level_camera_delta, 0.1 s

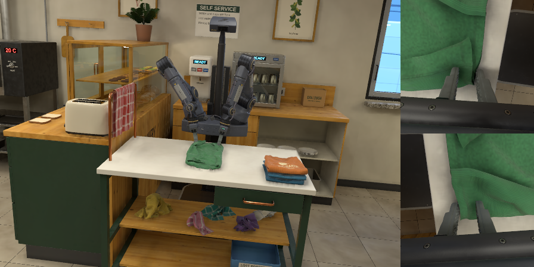R 13 656 2180, 20 97 -11, -8 -10 -99, 26. L 160 656 2168, -22 97 -8, 8 10 99, 26. Base. Camera 1452, 2 27 96, 100 -6 0

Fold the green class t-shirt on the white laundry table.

R499502497499500500496 L500501497499500500496 B500500500
